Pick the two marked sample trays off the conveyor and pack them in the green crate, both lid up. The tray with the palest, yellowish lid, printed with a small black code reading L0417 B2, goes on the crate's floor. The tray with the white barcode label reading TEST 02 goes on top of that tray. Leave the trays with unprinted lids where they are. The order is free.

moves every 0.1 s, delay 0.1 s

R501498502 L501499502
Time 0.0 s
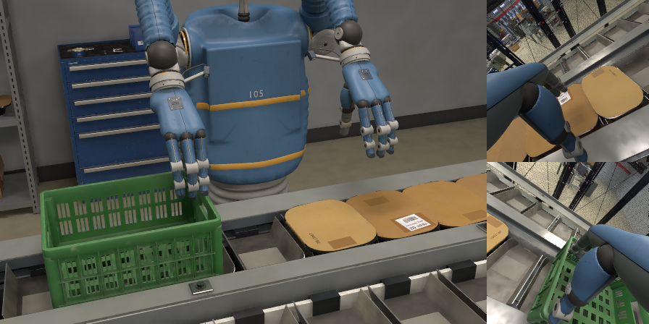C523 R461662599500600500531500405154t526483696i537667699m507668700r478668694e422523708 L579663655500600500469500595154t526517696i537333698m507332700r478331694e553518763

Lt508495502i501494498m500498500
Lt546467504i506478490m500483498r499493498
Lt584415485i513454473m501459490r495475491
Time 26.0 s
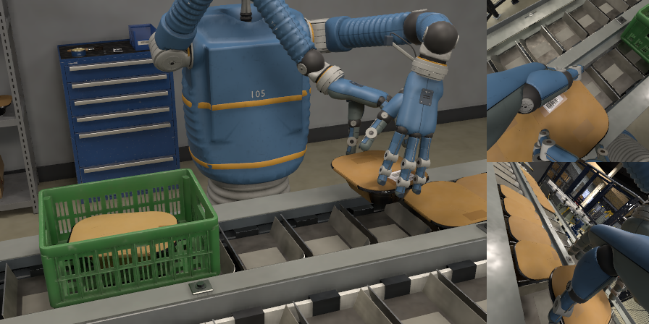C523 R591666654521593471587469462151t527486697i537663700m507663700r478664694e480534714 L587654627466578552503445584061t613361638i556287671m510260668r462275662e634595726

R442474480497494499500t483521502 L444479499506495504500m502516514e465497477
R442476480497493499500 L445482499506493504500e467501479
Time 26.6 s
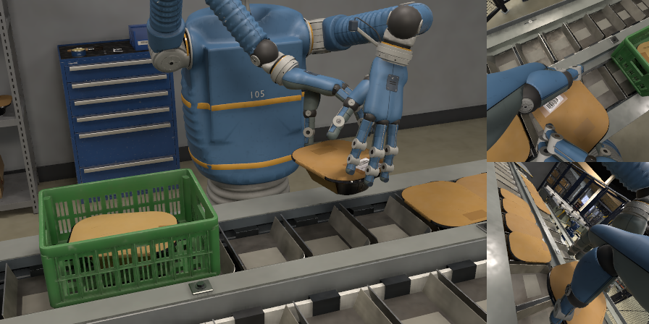C523 R559655646525592470587465466152t524485697i537662700m507663700r478663694e443527704 L561643620456576547491444582061t613361638i556287671m509260668r462275662e624588720

R442480477497493499500t488524503 L448482499508487506500
R442480477497493498500t488525504 L448481498508487507500
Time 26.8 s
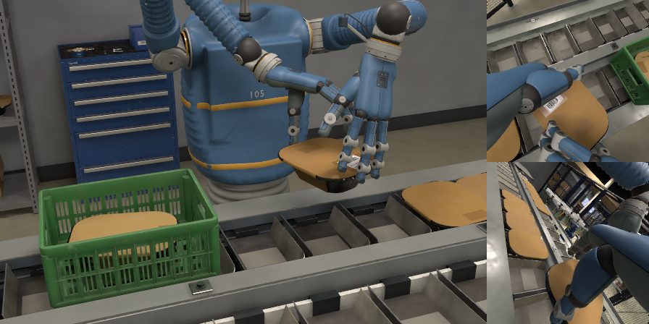C523 R548652643526592470588465468152t523485697i537663700m507663700r478663694e429527702 L553640618451575544484442580061t613361638i556287671m510260668r462275662e620586719

R442480477496493498500t489525504 L448480499508487507500m503517515r501507507
R442479477496494497500t490526504 L448480499508487507500e463502483
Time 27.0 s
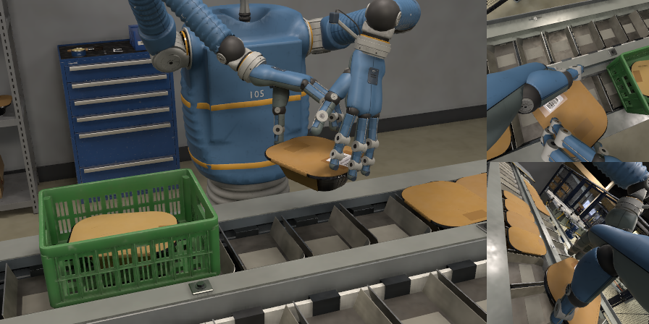C523 R537649639528591470588464470152t523484697i537663700m507663700r478664694e414530700 L545637616445573541478440577061t613361638i556287671m510260668r463275662e616584717

R443479476496494498500t491526504 L448479499508487508500m503517516e464504484
R444479476497494498500t492526504 L449479499508487509500e466506486
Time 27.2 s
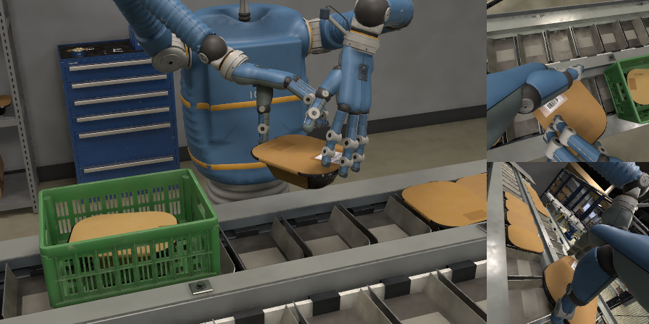C523 R529647637529591470589463472152t522485697i537662700m507663700r478663694e399534700 L539634614442572538474439575061t613361638i556287671m510261669r463276662e612582716

R445480474497494498500t494526504 L450479500507487511500
R446481474497494498500t495526505 L450480500507487512500m502518515
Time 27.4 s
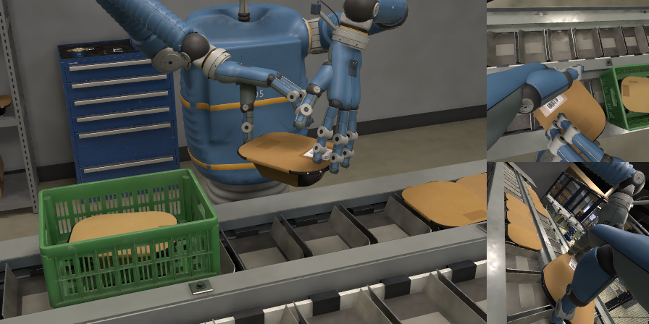C523 R515643632531590470589461475151t522486697i537663700m507663700r478663694e384539702 L529630611435569532467436570061t613361638i556287671m510260669r463275662e608580715

R446483473497494498500t496526505 L450481500506487513500m502518515r501506506
R446484472497494498500 L450482500505487514500
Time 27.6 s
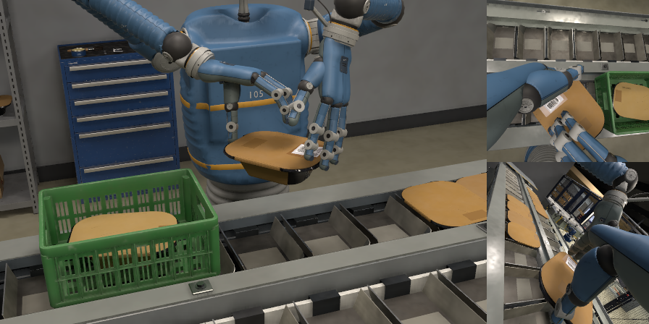C523 R505641627532590470589461478152t523485697i537663700m507663700r478664694e371547703 L522626609429566527463434565061t613361638i556287671m510261669r463276663e605579714

R446486471498495498500t496527505 L450483500505487514500r500506506e482510491
R447487470498495498500t496527505 L450485501504487515500
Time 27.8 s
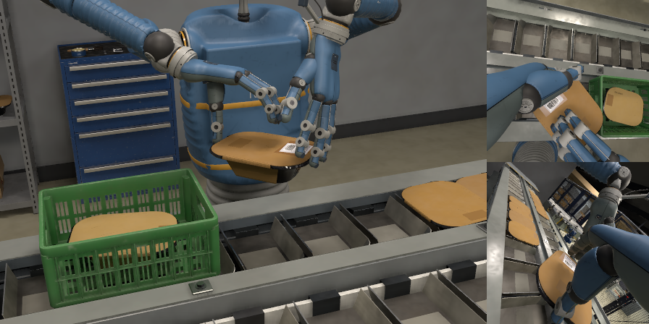C523 R494639623533590471590460480151t523486697i537663700m507663700r478664694e360556705 L514624607424562520461432562061t613361638i556287671m511261669r463275662e603577714

R448490469t497527505 L450486501503487517500r500506506
R448492468498496499500t498527505 L450488501502487518500m501517515
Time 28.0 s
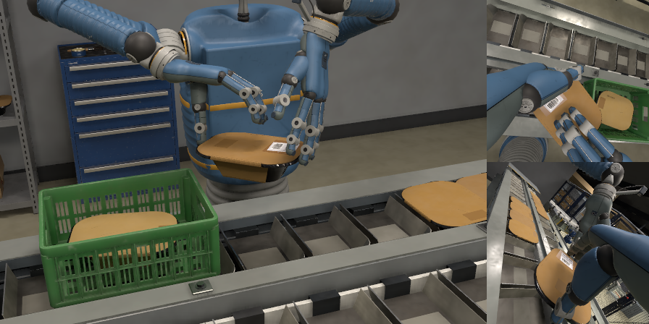C523 R484637617534590472590460483151t523486697i537663700m507663700r478664694e351565706 L507621605420558513458430558061t613361638i556287671m511261669r463275662e601576714

R449494467498496499500t499527505 L450489501502487518500e493513493
R450495467498496499500t500527505 L449489502501487518500
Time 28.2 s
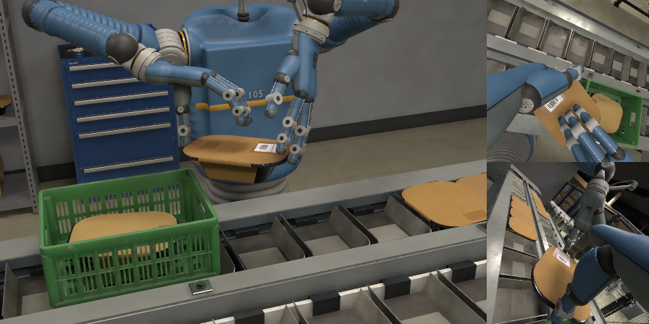C523 R476637613535590472590460484151t522486697i537663700m507663700r478663694e346573707 L502620604416554506458428555061t613361638i556287671m511261669r463275662e602575714

R450496466499496499500t501527505 L447491502500488519500m501517516
R451497466499497500500t502526505 L446492503499488519500r500506505
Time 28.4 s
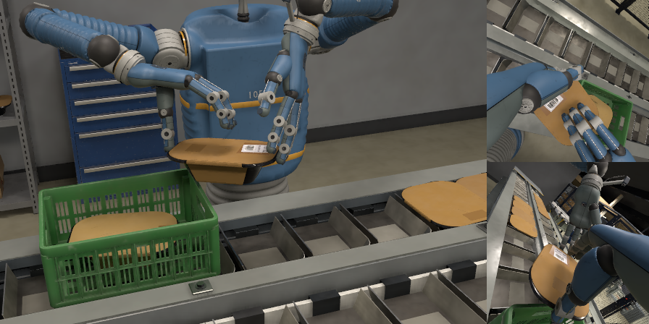C523 R464636605535589472591460487149t522488697i537663700m507663700r478664694e343579707 L493618601412548495457426551061t613361638i556287671m511261669r463275662e601574715

R452496467499497500500e507509484 L445493502499489519500e487511491
R452497468499497500500t503526505 L443492502498490518500m500518516e481511489
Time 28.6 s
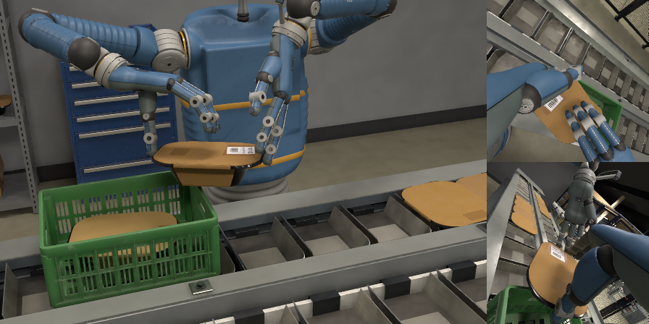C523 R454636598535590473591461489149t522488697i537663700m507663700r478664694e342583706 L485617600410542486457424549061t613361638i556287671m510261669r463276663e600572715

R452496469t504525505 L440493501497492517500r499505505
R451497470500498500500t505525505 L437494499497494516500m500518515
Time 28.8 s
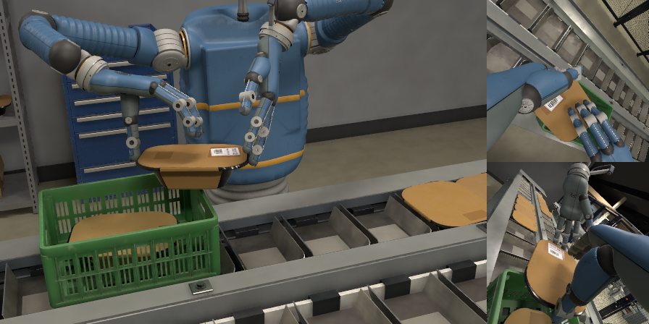C523 R444636592535590473592461491149t522488698i537663700m507663700r478664694e343584705 L477616598409536478458423547061t613361638i556287671m510261670r463276663e597570715

R450497472t506525505 L434495497497496515500r499504504e458515484
R450496475t506525505 L432495494497498514500e452521482
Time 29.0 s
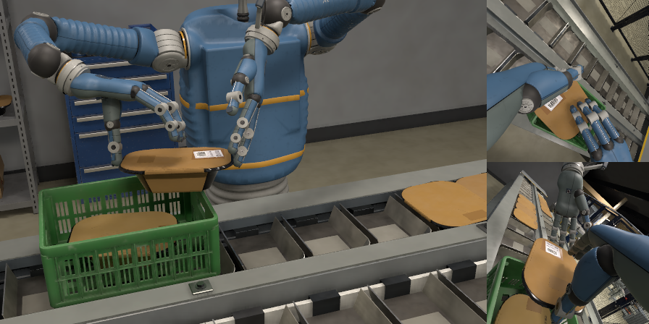C523 R434637586535590474592462493149t523488698i537663700m507663700r478664694e344586702 L468615596409532472459422547061t613361638i556287671m510261669r462277664e592568715

R449498477t506524505 L430497491497500512500e445529480
R451502479 L430502489r500502502e440536479
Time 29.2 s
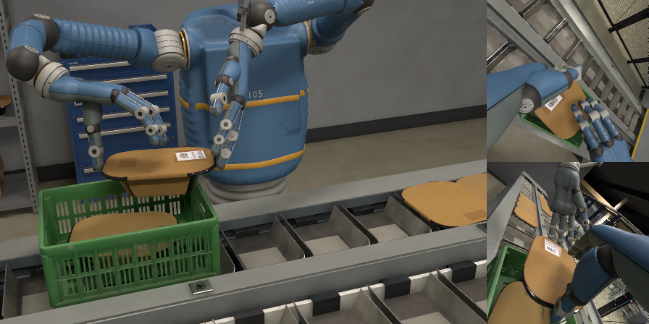C523 R423637580536590474592461493148t524488698i537663700m507663700r478664694e345587700 L458615594409529469459422547061t613361638i556287671m511261669r462277664e583568713

R454513482t505523505 L433513488e439545479
R462526486t505523505 L441526490r500501501e447550481
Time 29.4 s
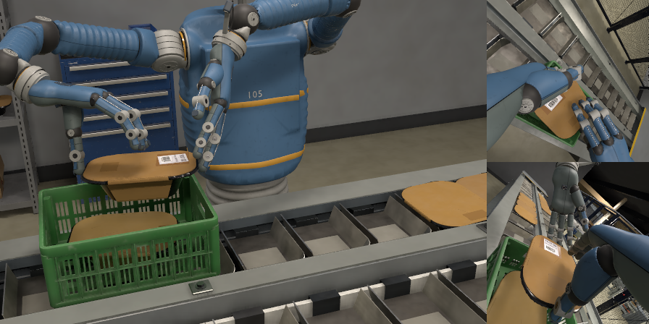C523 R413638576536590474592461493149t525488698i537663700m507663700r478664694e347588697 L447616590410529468459422547061t613361638i556287671m511261669r462277664e573570711

R477537492500500500500t505523505 L456537494499502509500e461550483
R491540498 L471541499500501508500m499518516r500500501e476546486
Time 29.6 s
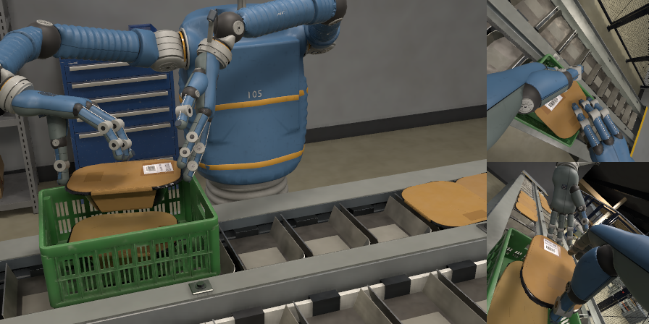C523 R405644573536590474592461493149t526488698i537662700m507663700r478663694e349590694 L439622587410529469459422547061t613361638i556287671m511261669r462277664e562574709

R503535502 L483537502501501506500i501496495r501500500
R506528504 L487530505502502505500r501501501
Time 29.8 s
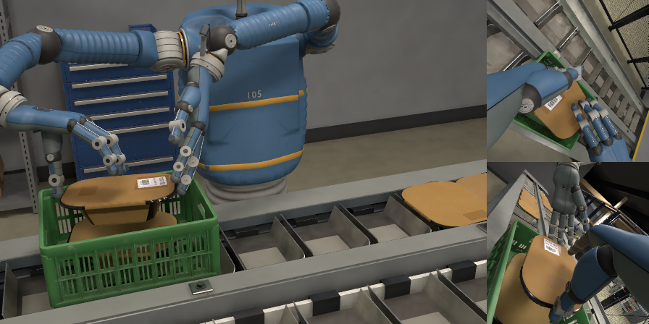C523 R402653572535590475592462493149t527488698i537662700m507663700r478663694e350593692 L436630585410529467458422546061t613361638i556287671m511261669r462275663e558579707

R507521505t504522504 L488523505502502504500m498518516
R505517505 L487518506r500501500
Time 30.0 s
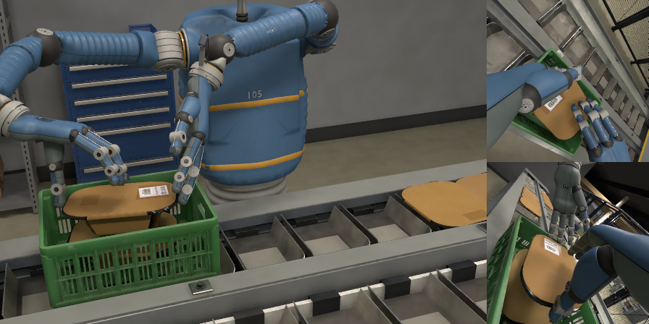C523 R402658572535590474592462493147t527490698i537663700m507663700r478664694e349595692 L436636585411531467456422545060t613361638i556288672m511261669r462276663e556581706

R506513504t503519504 L488514506501503505500
R506508503t502518503 L489510506r501500500
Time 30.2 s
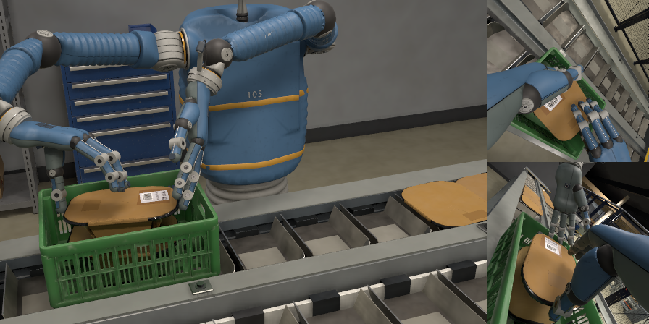C523 R402662572534590474593463493146t528491699i537663700m507663700r478663694e349597692 L435640585412533467455422544060t613361638i556288672m510261669r462276663e554583706

R507503503t502517503 L490505506
R507501503 L491502506500503507500r500499499
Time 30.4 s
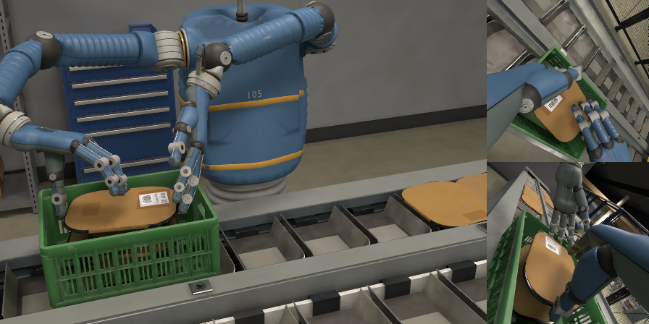C523 R402664572535590474592463493146t528491699i537663700m507663700r478663694e348598692 L435642585412533467454422544060t613361638i556288672m510262670r462276663e553584706

Rt503515503
Rt503514503
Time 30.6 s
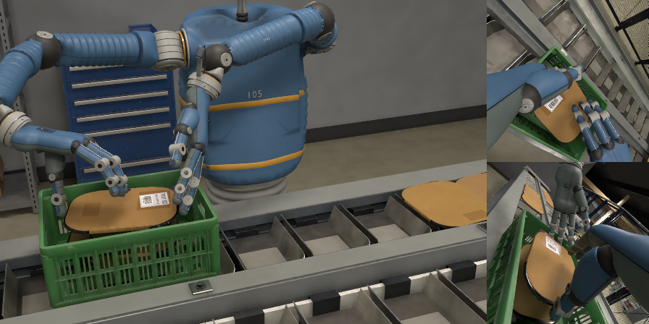C523 R402664572534590474593463493146t526491699i537663700m507663700r478664694e348598692 L435643585412533467454422543060t613361638i556288672m510262670r463276662e553584706

Rt503513503 Lm498516515
Rt503513503
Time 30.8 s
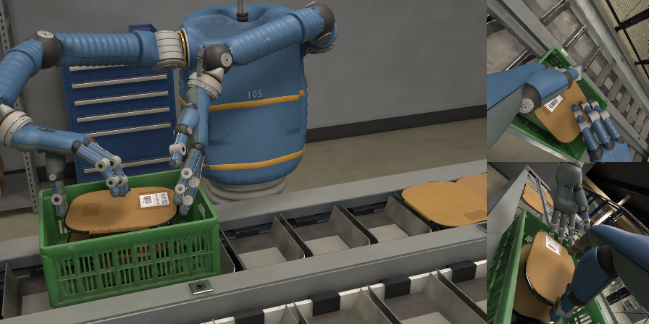C523 R402664572534591474593464493146t526491699i537663700m507663700r478664694e349598692 L435643585412533467454422543060t613361638i556288672m510262670r462275662e553585706

Rt503512503
Lm498516514
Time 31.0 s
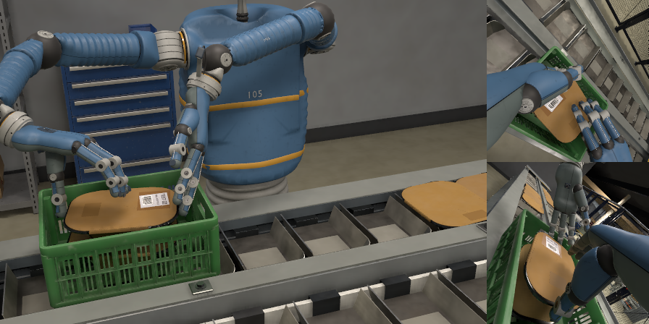C523 R402664572534591474593464493147t526490699i537663700m507663700r478664694e349598692 L435643585412533467454422543060t613361638i556288672m510262670r462275662e553585706

Rt503511503 L492497507501503506500
R503499503500499498500t504511503 L494496507501502504500
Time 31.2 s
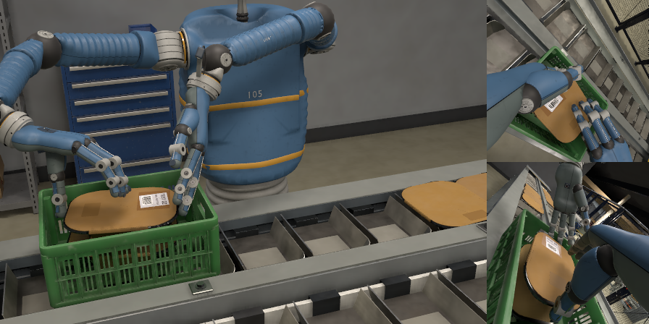C523 R402664572534591474593464493148t526489698i537663700m507663700r478664694e349598692 L435643585412534467454422543060t613361638i556288672m510262671r462275662e553585706

R500499503 L496496507501502502500m498514512
R498498503500499499500t504511503 L498496507501502501500
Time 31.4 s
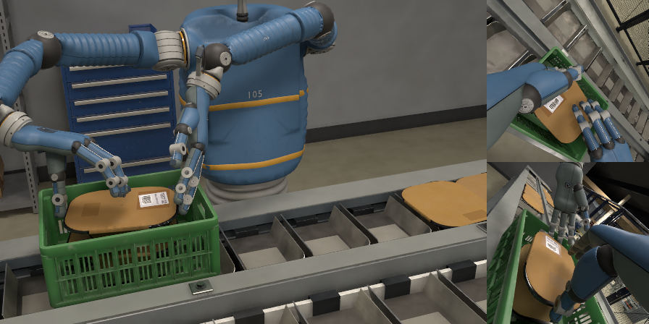C523 R402664572534591474593464494147t526490698i537663700m507663700r478664694e349598692 L436643585412535467453423543059t613361638i556288672m509264673r462275662e552584706

R497497503500500499500t503509502 L501495506m499511509
R496496503t503506501 L504494506m500508507
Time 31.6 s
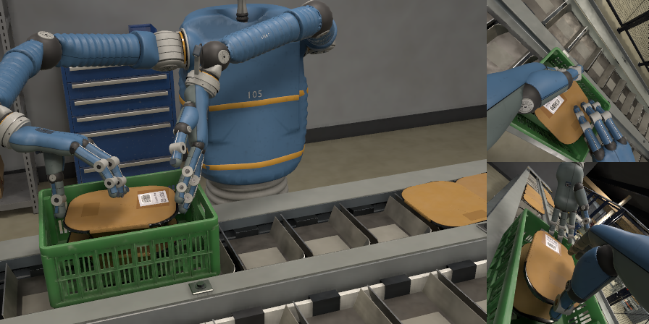C523 R400664572534591474593464494144t527493699i537663700m507663700r478664694e349598691 L436643586413537467451423542057t613361638i556288672m508268676r462275662e552583706

R497496503t502504501 L505495505m501505504e504517494
R498495503t501501500 L504495504m501502502
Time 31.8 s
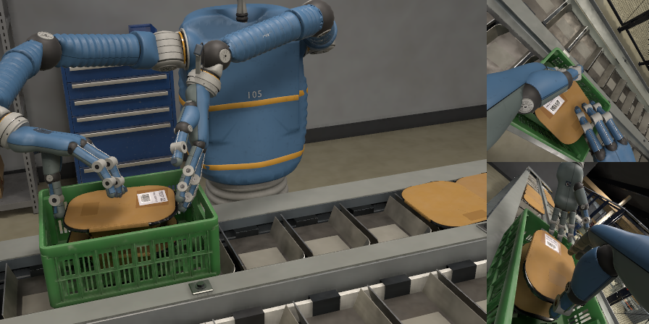C523 R400664572534591474593464494143t529494700i537663700m507663700r478664694e349598691 L436643586413537467452423542056t613361638i556288672m508269677r462275662e553583706

R499490503t500499500 L502490503m501499499
R500483503t499498499 L502482502499501503500m501497498
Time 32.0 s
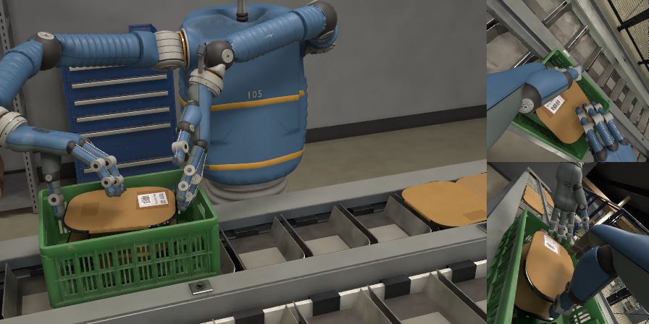C523 R399664572534590474593463494142t529495700i537663700m507663700r478663694e349598691 L437642587412535468453422542056t613361638i556288672m509270678r462275662e555583706

R500472503t499496499 L504471503499501503500m501496497
R501464504t498494498 L507463504499501504500m501495495
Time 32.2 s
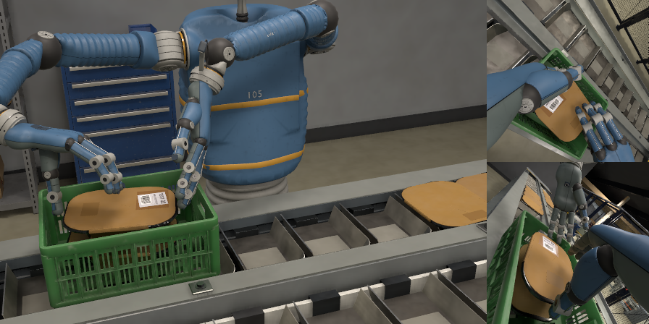C523 R399661572535590474593463494143t529494699i537663700m507663700r478663694e349597691 L437639586411534468455422543057t613361638i556288672m510268676r462275662e556583706

R501456506t498494499 L511455507500501504500m500495494e505497501
R501452508 L517451509500501503500m500496495e509493502
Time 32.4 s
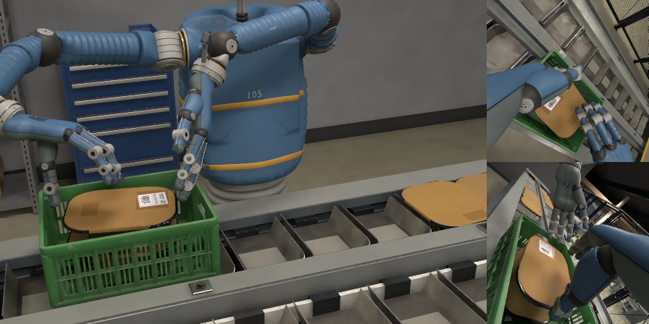C523 R399655572535590474593463494147t528490698i537663700m507663700r478663694e349595692 L438632587411531468457421543058t613361638i556288672m510265673r462275662e558580707

R499451512 L525451514500501502500m500497497e518488503
R497455515t500497499i500503499m500503500r500503500 L531454518i502484483m500493493r499494494e525485506
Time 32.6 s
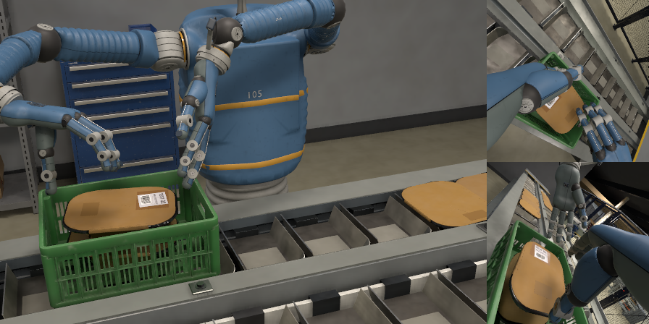C523 R399646573534590474593463494150t527487698i537663700m507663700r478664694e349592693 L441623588410530468458420543060t613361638i556288672m510262670r462275662e561577708

R496460518t500495499i500505499m500505500r500505500 L535459521m500488486r499488487e530484507
R496465519 L537465521e531486508
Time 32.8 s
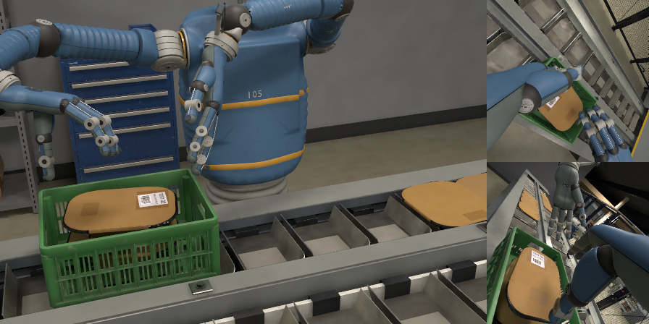C523 R398640575534590474593463494151t527486697i537663700m507664700r478664694e348589695 L445617591410529468459420543063t613361638i556284668m510259667r462274660e567571710

R496472517 L534472519i501492491e528491507
R497478514 L529479517i501493491e522497504
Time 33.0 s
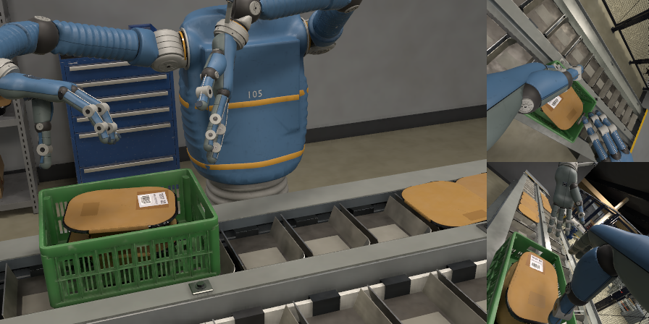C523 R397632578534590474593463494154t527482696i537666699m507668700r478668694e346588698 L453609595410529468459420544072t613361638i558274658m510250656r461264649e575566713

R498485511 L521486513i501494492
R499490508 L514491508
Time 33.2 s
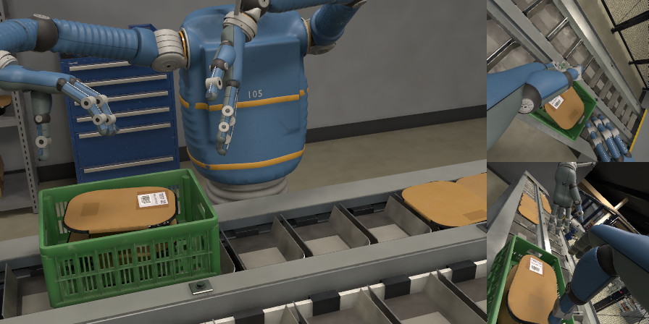C523 R396629580534590474593463494154t527482696i537666699m507668700r478668694e345587700 L458606598410529468459420544075t613361638i559269651m510250656r461264649e581563715

L507495505
R501497504 L503497503
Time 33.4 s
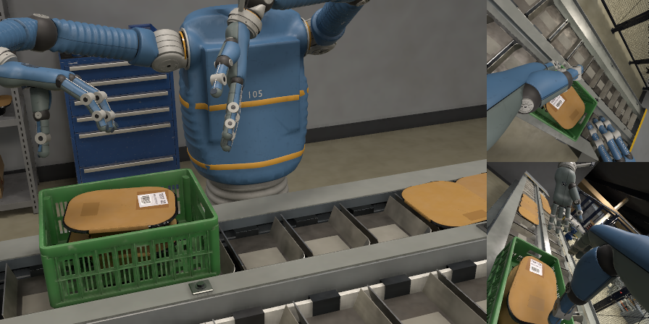C523 R396628581534590474593463494154t527482696i537666699m507668700r478668694e345587701 L460604599410529469459420544076t613361638i559267649m510250656r461264649e584562716

hold
hold
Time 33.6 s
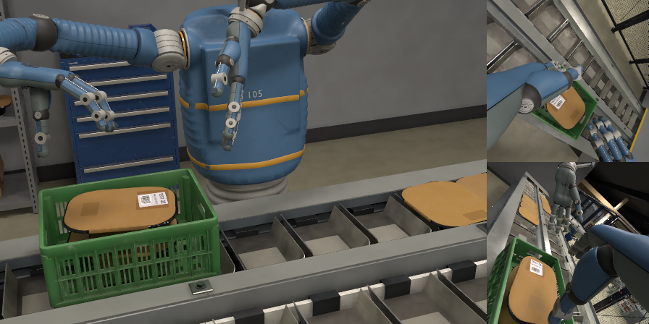C523 R396628581534590474593463494154t527482696i537666699m507668700r478668694e344587701 L461604599410529469459420544076t613361638i559267649m510250656r461264649e584562716

hold
hold
hold
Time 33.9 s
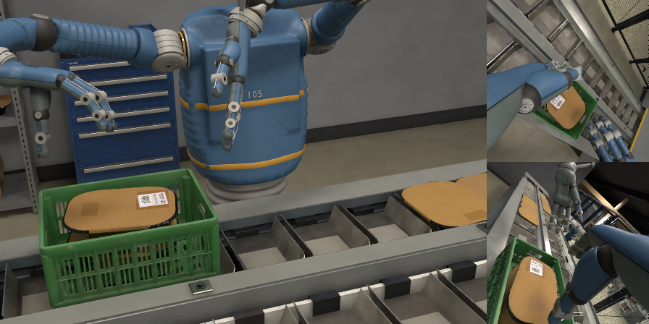C523 R396627581534590474593463494154t527482696i537666699m507668700r478668694e344587701 L461604599410529469459420544076t613361638i559267649m510250656r461264649e584562716

L501498503
L502497504
hold
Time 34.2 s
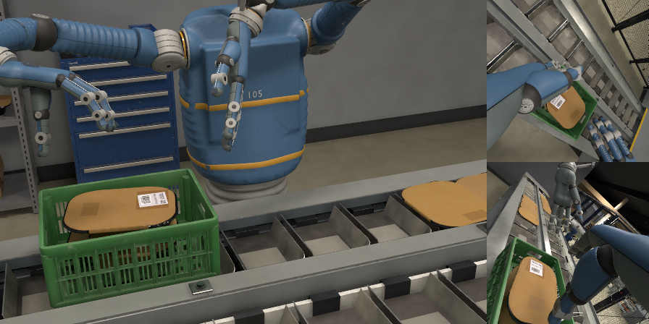C523 R396627581534590474593463494154t527482696i537666699m507668700r478668694e344587701 L461604599409529469459420544076t613361638i559267649m510250656r461264649e584562716

hold
hold
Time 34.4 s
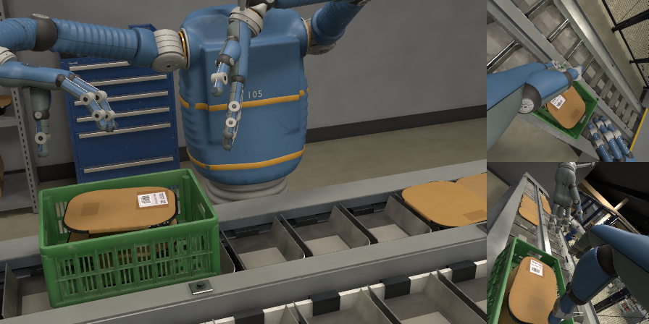C523 R396627581535590474593463494154t527482696i537666699m507668700r478668694e344587701 L461604600409529469459420544076t613361638i559267649m510250656r461264649e585562717

hold
hold
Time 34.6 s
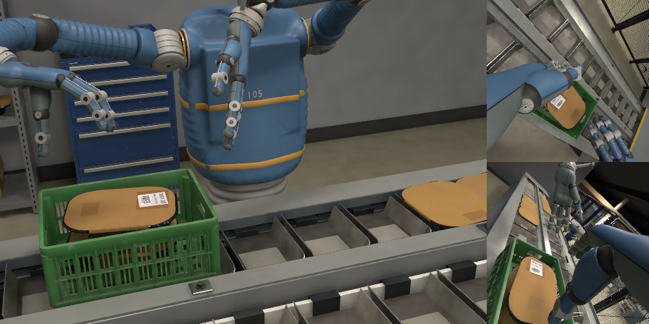C523 R396627581535590474593463494154t527482696i537666699m507668700r478668694e344587701 L461604600410529469459420544076t613361638i559267649m510250656r461264649e585562717

hold
hold
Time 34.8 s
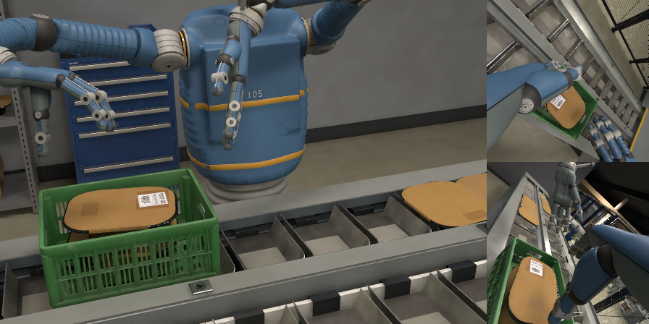C523 R396627581534590474593463494154t527482696i537666699m507668700r478668694e344587701 L461604600409529469459420544076t613361638i559267649m510250656r461264649e585562717

hold
hold
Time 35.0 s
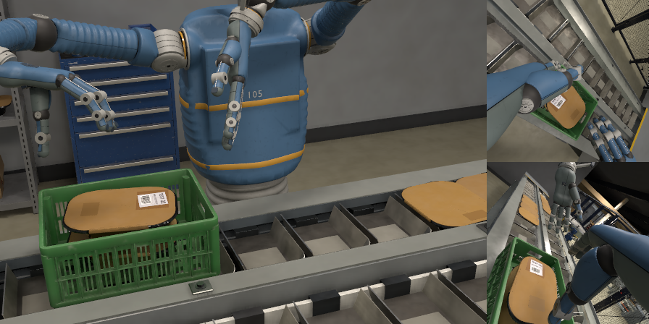C523 R396627581534590474593463494154t527482696i537666699m507668700r478668694e344587701 L461604600409529469459420544076t613361638i559267649m510250656r461264649e585562717

hold
hold
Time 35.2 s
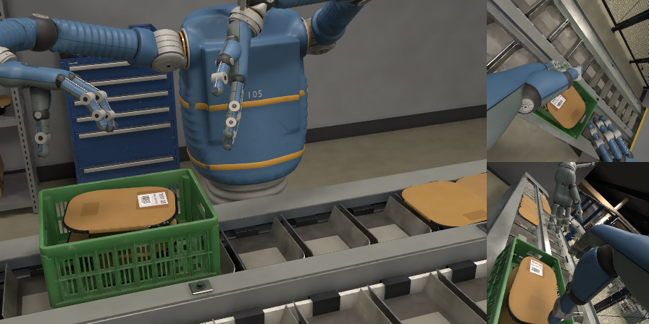C523 R396627581534590474593463494154t527482696i537666699m507668700r478668694e344587701 L461604600409529469459420544076t613361638i559267649m510250656r461264649e585562717

done
